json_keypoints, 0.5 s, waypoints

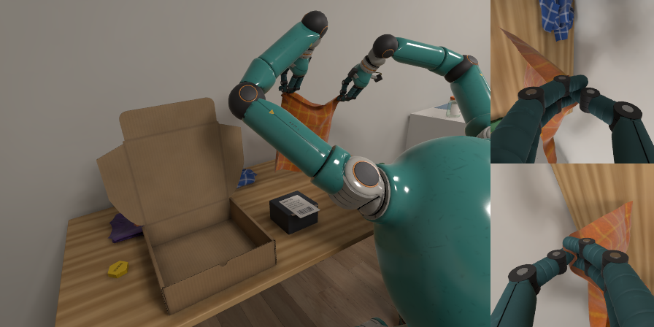R 533 -42 1145, 66 16 -74, -75 19 -63, 0, tips 0 -4 145, 12 -2 146, -12 4 147. L 498 214 1210, 61 12 -78, 78 10 62, 0, tips 0 4 142, 12 8 141, -12 -1 145. Base. Camera -398 628 1362, 89 -25 -39, -30 -95 -9
{"right": {"points": [454.0, -61.0, 1233.1, 540.2, -43.9, 1150.8, 525.1, -40.0, 1138.2], "thumb": [0.0, -3.6, 145.0], "index": [11.5, -2.2, 145.7], "middle": [-11.5, 3.8, 147.1]}, "left": {"points": [425.1, 200.3, 1303.7, 505.9, 215.4, 1215.8, 490.4, 213.4, 1203.4], "thumb": [0.0, 4.1, 141.5], "index": [11.5, 8.5, 141.1], "middle": [-11.5, -1.0, 145.2]}, "base": [0.0, 0.0, 0.000]}

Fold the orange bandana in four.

{"right": {"points": [460.0, -64.4, 1249.6, 536.2, -49.3, 1157.6, 519.8, -49.9, 1146.1], "thumb": [0.0, 22.9, 127.4], "index": [11.5, -20.9, 133.9], "middle": [-11.5, -19.6, 133.6]}, "left": {"points": [418.4, 206.1, 1272.7, 493.1, 219.4, 1179.1, 476.7, 216.8, 1167.9], "thumb": [0.0, -13.7, 130.3], "index": [11.5, 17.0, 135.4], "middle": [-11.5, 17.6, 134.3]}}
